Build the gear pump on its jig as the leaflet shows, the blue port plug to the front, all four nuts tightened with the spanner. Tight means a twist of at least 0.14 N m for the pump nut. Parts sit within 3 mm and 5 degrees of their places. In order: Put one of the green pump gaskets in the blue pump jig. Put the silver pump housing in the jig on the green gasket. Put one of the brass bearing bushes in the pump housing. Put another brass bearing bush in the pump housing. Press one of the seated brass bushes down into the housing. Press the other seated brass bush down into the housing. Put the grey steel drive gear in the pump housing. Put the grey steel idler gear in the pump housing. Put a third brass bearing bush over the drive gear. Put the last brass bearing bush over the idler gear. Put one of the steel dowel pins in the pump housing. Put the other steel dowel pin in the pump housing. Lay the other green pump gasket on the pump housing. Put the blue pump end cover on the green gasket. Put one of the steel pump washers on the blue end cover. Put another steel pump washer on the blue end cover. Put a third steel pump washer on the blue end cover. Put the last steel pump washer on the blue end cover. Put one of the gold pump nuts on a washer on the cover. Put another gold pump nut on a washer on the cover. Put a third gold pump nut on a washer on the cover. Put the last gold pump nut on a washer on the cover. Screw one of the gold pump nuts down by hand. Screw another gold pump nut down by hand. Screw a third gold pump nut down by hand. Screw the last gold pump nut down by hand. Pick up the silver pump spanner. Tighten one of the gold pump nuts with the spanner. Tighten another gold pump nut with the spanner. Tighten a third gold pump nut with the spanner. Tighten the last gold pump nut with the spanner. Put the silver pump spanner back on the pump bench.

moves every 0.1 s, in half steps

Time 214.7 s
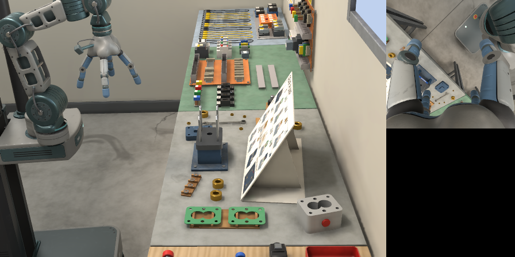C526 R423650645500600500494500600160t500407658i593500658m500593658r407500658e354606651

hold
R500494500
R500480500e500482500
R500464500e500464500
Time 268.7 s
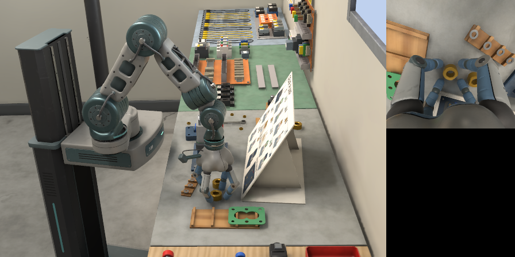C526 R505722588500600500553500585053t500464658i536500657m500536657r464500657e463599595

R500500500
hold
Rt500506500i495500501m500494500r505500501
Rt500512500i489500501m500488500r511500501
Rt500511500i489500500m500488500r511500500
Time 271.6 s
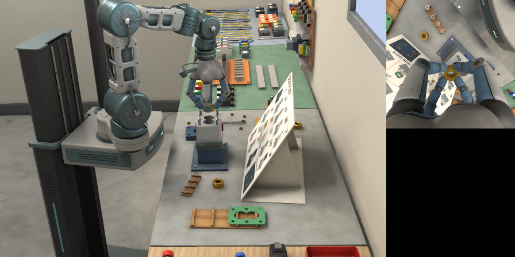C526 R502673642500600499509501600029t500476656i525500656m500524656r475500656e444588605

R499530533502494499500
R498546512
R500544500
R500534500
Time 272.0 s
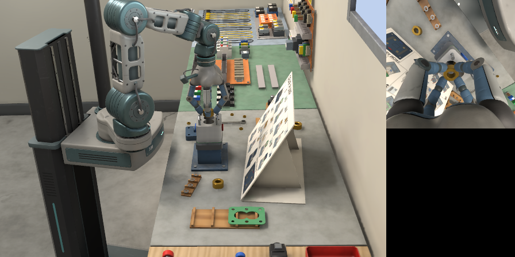C526 R502680647500600500506500600029t500476656i525500656m500524656r475500656e448588608

R500518500500500500500
hold
hold
hold
R500504500
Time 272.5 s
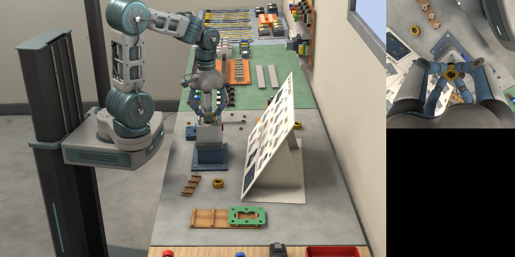C526 R502683647500600500506500600029t500476656i525500656m500524656r475500656e449588608

R499508498
R499510498
R499510498
R500510500e499504507
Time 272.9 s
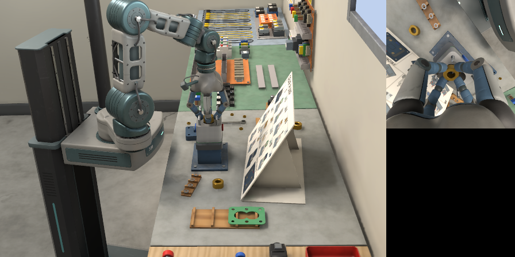C526 R502685647500600500506501600029t500476656i525500656m500524656r475500656e450588609

R500512500
R498508501
R500504500
hold
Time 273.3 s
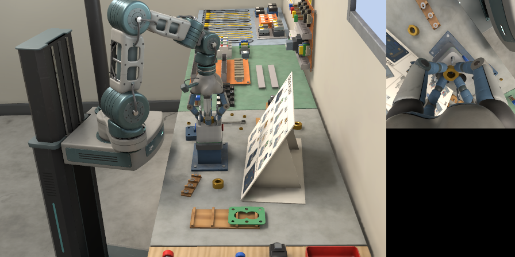C526 R502687647500600499506501600029t500476656i525500656m500524656r475500656e450589610

hold
hold
Rt500505498i491501497m500490496r510501496
R500500500t500502499i496500498m500496498r504500498
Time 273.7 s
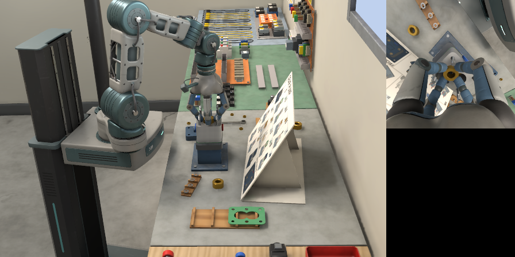C526 R502687647500600500506500600029t500476656i525500656m500524656r475500656e450589610

Rt500499500i501500500m500501500r499500500
Rt500497500i503500500m500503500r497500500
Rt500496500i504500500m500504500r496500500
hold
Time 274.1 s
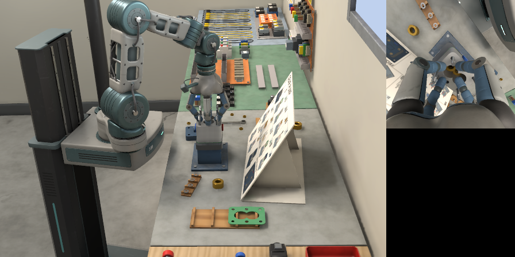C526 R502687647500600500506500600036t500472656i529500657m500528656r471500657e450589610

Rt500497500m500503500
Rt500497501i502500501m500503501r498500501
Ri502500501
Rt500498501m500502501r498500501
hold
Ri502500500
hold
R500498500r498500500
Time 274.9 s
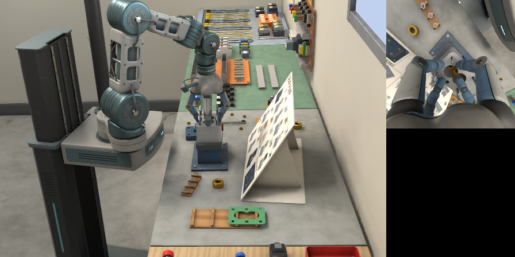C526 R502687647500600500506500600044t500469657i532500657m500531657r469500657e450589610

R500484500
R503466501r499500500
R507454506
R513454516
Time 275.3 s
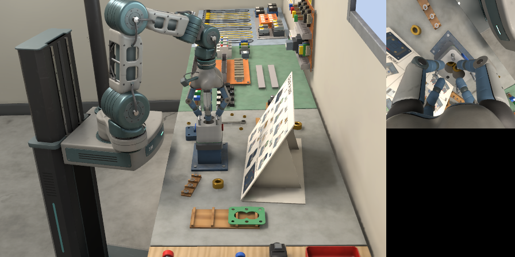C526 R503681647500600500506500600044t500469657i532500657m500531657r468500657e448589608

R531470537
R550488555
R557498562
R555500561
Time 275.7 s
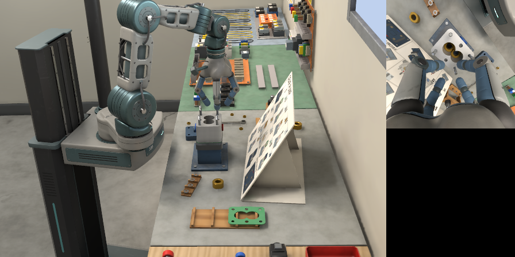C526 R512676657499600499506501600044t500469657i532500657m500531657r468500657e458590615

R540498548
R528498534502500499500
R516500517
hold
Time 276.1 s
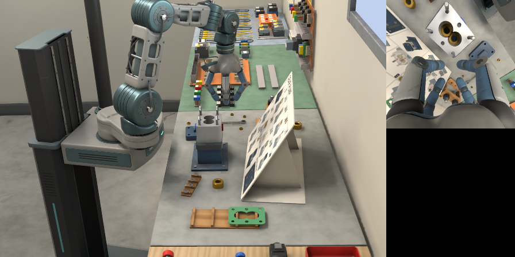C526 R518676665499600500506500600044t500469657i532500657m500531657r468500657e465591621

R500500500
hold
hold
hold
Rt500493500
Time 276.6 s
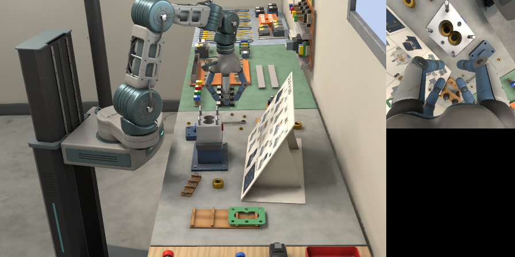C526 R518676665500600500506500600044t500468657i532500657m500531657r468500657e465591621

Rt500489503
Rt500489502
Rt500489502
Rt500488501
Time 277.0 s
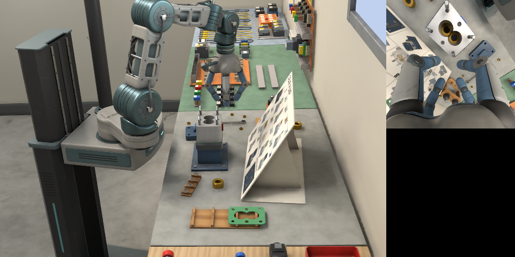C526 R518676665500600500506500600058t500454660i532500657m500531657r468500657e465591621

Rt500488501
Rt500488501
Rt500488500
Rt500488500
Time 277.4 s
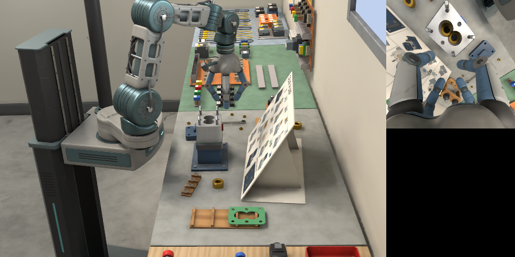C526 R518676665500600500506500600074t500438661i532500657m500531657r468500657e465591621

Rt500488499
Rt500490499
Rt500492499
Rt500494500
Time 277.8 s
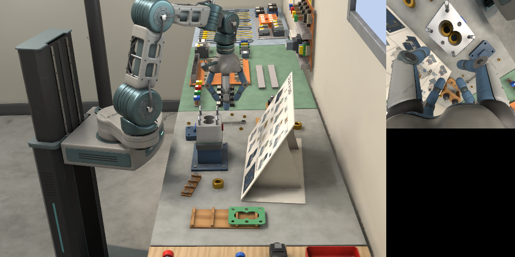C526 R518676665500600500506500600086t500426660i532500657m500531657r468500657e465591621

R499496498501510497500t500495500
R498494496505522496500t500496500
R496490495510540493500t500495500
R496488495516554491500t500495500
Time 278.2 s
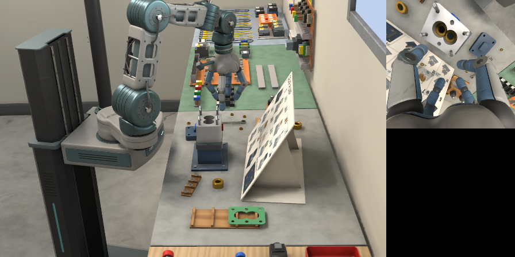C526 R518675665504600505527494596093t500420660i532500657m500531657r468500657e462591618

R497486493518560490500t500495499
R497486493518560492500t500495499
R498488494515548496500t500495499
R498492494512536497500
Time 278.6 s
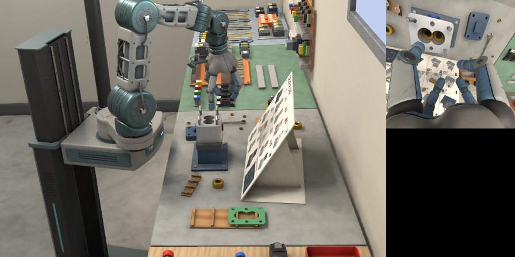C526 R518672664513598513561481577099t500413659i532500657m500531657r468500657e455589612

R498504496508522499500t500496499
R499520498504510500500t500496499
R500544500
R499566498t500497499
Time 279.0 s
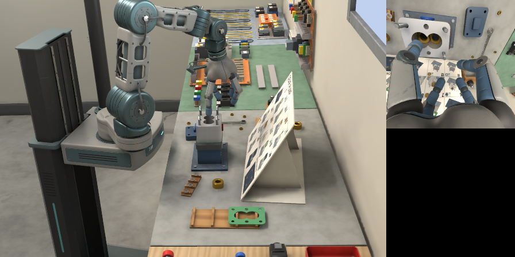C526 R518679663514598515567479571103t500409658i532500657m500531657r468500657e454589612

R496572495t500497499
R492566492t500498500e508512514
R493550494
R495532498
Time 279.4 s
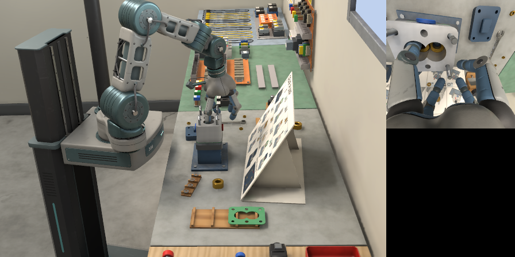C526 R516691662514598515567479571106t500407658i532500657m500531657r468500657e457591615

R500520500
R501516497500502500500
R507508491500514500500
R513506484500528500500
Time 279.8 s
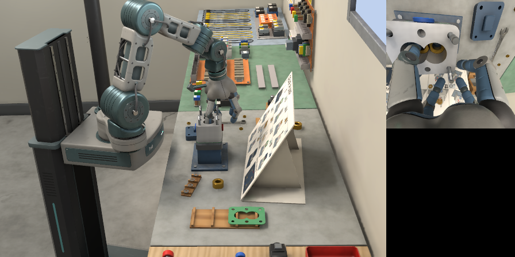C526 R517693661514598513572480567106t500407658i532500657m500531657r468500657e458592616

R514506481502534499500t500499499
R513504479501536497500
R513504479501536497500t500499499
R511504480503536497500t500498499
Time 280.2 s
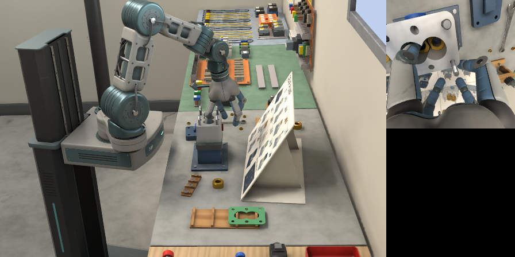C526 R521694657517598509586481547107t500406657i532500657m500531657r468500657e459592616

R510504478503536497500
R508504477501536497500t500500501
R505504476501536497500t500503502
R505504476501538497500t500503502
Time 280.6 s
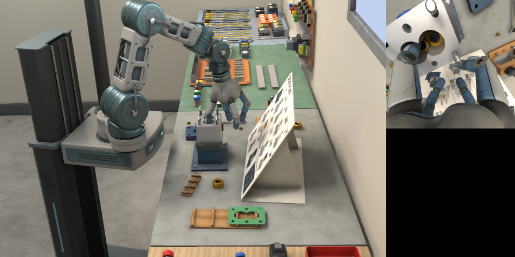C526 R522694652519598504595481523106t500406658i532500657m500531657r468500657e458592616

R503504477501538497500t500504502
R503504477501536497500t500504502
R501504478500536496500t500504501
R501504478500536496500t500501499
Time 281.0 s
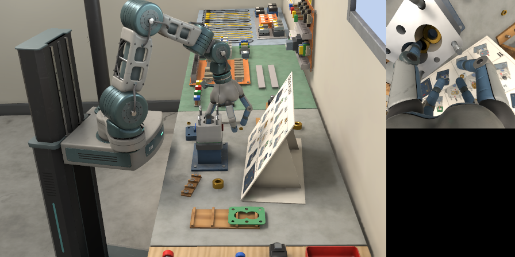C526 R523694646519598499598481498105t500408658i532500657m500531657r468500657e458592615

R501504487500524496500t500498498
hold
R500502500500502496500t500498499
Rt500500501
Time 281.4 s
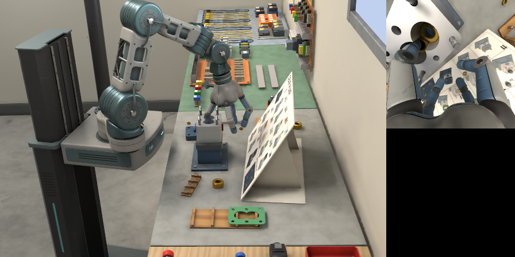C526 R523694645520598498598480492107t500406656i532500657m500531657r468500657e458592615

Rt500503502
R498504501
R498502501t500503502
R500488500
R504470500
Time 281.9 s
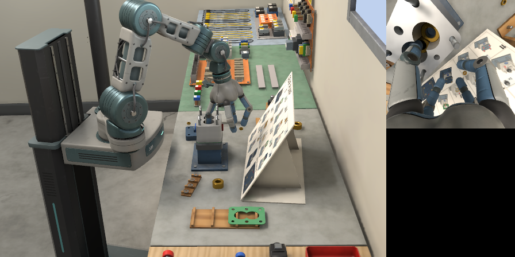C526 R523692645520598498598480491104t500409659i532500657m500531657r468500657e457591615

R507450501t500499499
R508444503
R508456514t500498498
R507476527
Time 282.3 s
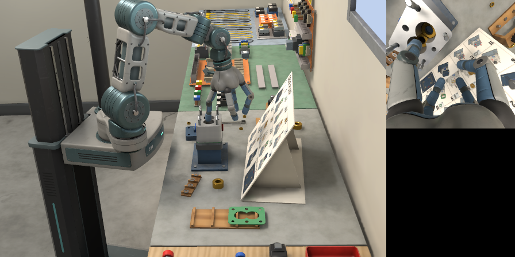C526 R524682647521598498597479491105t500407658i532500657m500531657r468500657e455590613

R505494537t500499500
R500512535
R494534522
R491550508
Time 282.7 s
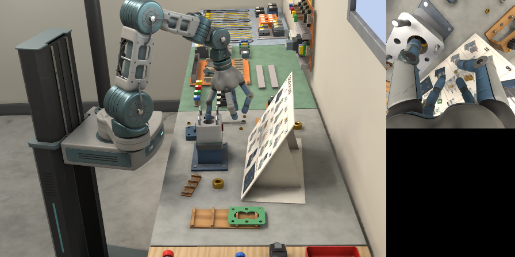C526 R524686653521598498597479491106t500406658i532500657m500531657r468500657e458591616

R493548503
R496536500
R497524499
R499516498500502500500
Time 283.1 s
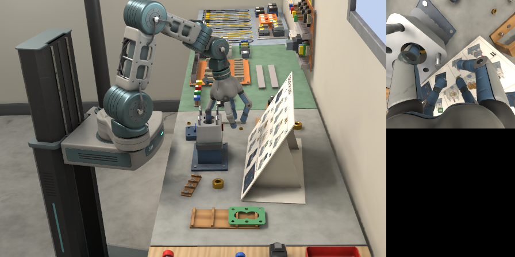C526 R523693653521598498597479491106t500406658i532500657m500531657r468500657e460592618

R498508490500514500500
R496506480500528500500
R493506475501536497500t500500499e488506498
R493504475500538496500t500498498
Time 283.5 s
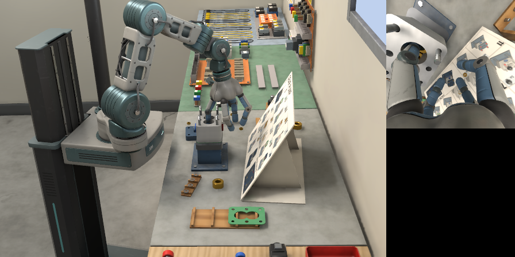C526 R522694649519598494594481472106t500406657i532500657m500531657r468500657e460592618

R490504476498540496500
R491504478498540496500
R489504479498538496500t500500501
R486502478498538496500t500503502
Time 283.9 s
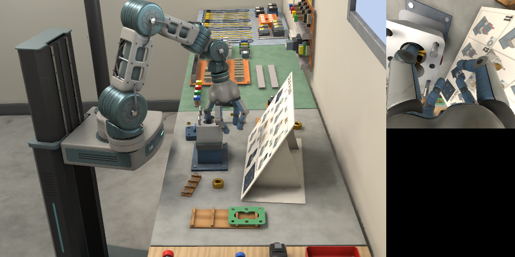C526 R520694644517598489582480447107t500405657i532500657m500531657r468500657e458592617

R484504478499538498500
R483504481499538498500t500503502
R481504482497538497500t500503502
R482504484497536497500t500503502
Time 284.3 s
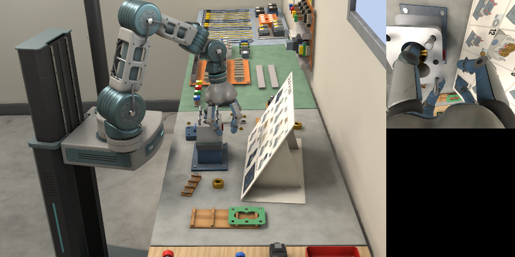C526 R516694639513598486566481427106t500407658i532500657m500531657r468500657e456592616

R490504491497524497500
Rt500503500
R503504501497504497500t500498498
Rt500497498
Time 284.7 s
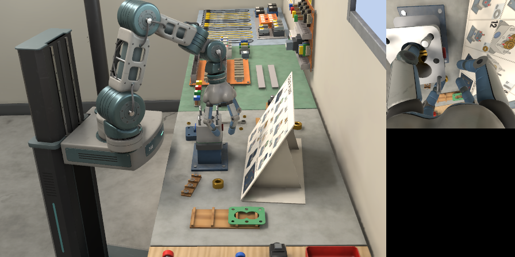C526 R515694638512598485560481422106t500406657i532500657m500531657r468500657e456592616

Rt500497498
Rt500498499
Rt500500501
Rt500502502
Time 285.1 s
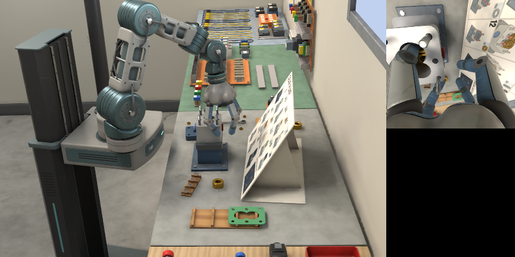C526 R515694639512598485560480422108t500405657i532500657m500531657r468500657e456592616

R500498500t500503502
R501482497t500505502
R503460497t500505502
R504432494t500501500
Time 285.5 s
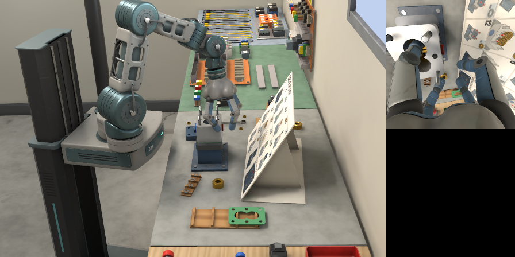C526 R516688638513598484560480422102t500410659i532500657m500531657r468500657e454591615

R503418492t500498499
R499424494500500500500t500497498
R491440493503500503500
R470470487508500508500
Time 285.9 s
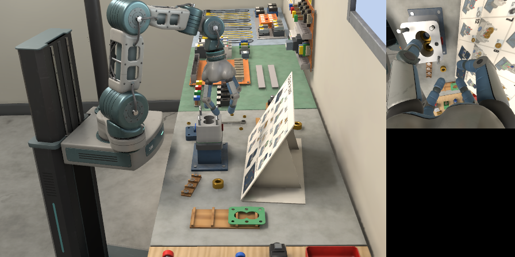C526 R514673636512598486560482422105t500407657i532500657m500531657r468500657e449589610

R453498477512500512500t500499500
R442512471516500513500
R442514472516500513500
R454512478514500512500
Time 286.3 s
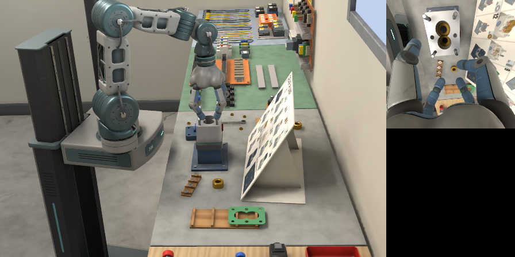C526 R502675631503600496561495421106t500406657i532500657m500531657r468500657e439588604

R470508487510502509500
R486506493
hold
R500500500
hold
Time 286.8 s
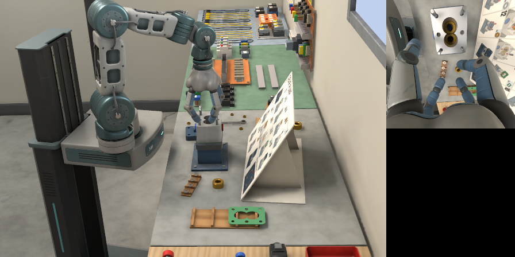C526 R499676630500600500560500420106t500406657i532500657m500531657r468500657e436588603

Rt500497498
Rt500509503
Rt500512504
Rt500512504
Rt500512503
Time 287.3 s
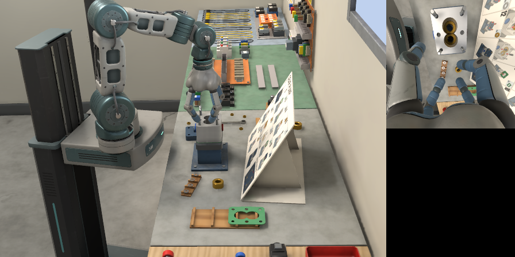C526 R499676630500600500560500420096t500417661i532500657m500531657r468500657e436588603

Rt500512503
Rt500512502
Rt500512502
Rt500512501
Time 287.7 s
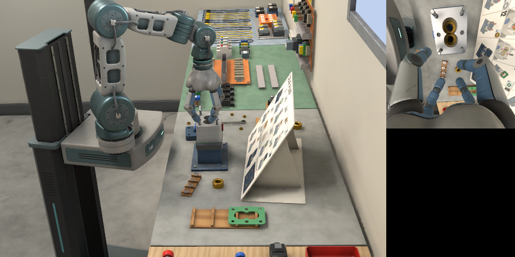C526 R499676630500600500560500420081t500431664i532500657m500531657r468500657e436588603

Rt500512501
Rt500512500
Rt500512500
Rt500512499
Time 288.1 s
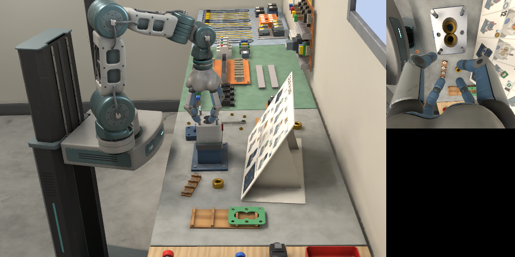C526 R499676630500600500560500420066t500447664i532500657m500531657r468500657e436588603

R503498503t500487497i496500500m500496500r505500500
R510488513500498500500t500482493
R521478528500496500500t500495494i496500500
R543476554500494500500t500496496
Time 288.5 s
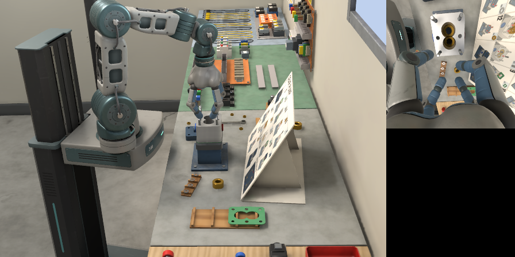C526 R502674633500600500562500421072t500437659i529500657m500528657r472500657e439588604

R561482576500492500500t500509499
R573490595500490500500t500511499
R576496602500490500500t500512500
R579500603500490500500t500512500e594528566
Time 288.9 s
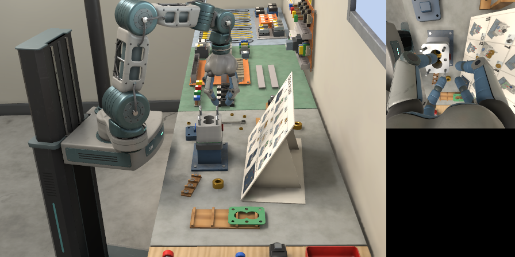C526 R516671652500600499567500426060t500449657i528500657m500528657r472500657e457590613

R581504602502488499500t500512500
R578510601502486499500t500512500
R579512603501486497500t500512500
R579516603501488497500t500512500
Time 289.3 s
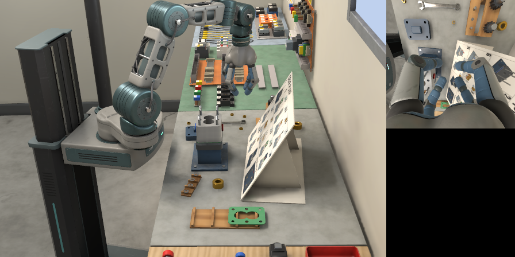C526 R533672674499600500573500432045t500464658i528500657m500528657r472500657e478598630

R576518602501488497500t500501499i496500499m500496499r504500499
R578522601501488497500t500503498i491500497m500491497r509500497
R578526601502488499500t500502499i498500499m500498499r502500499
R577534600502488499500t500508499i495500498m500495498r505500498
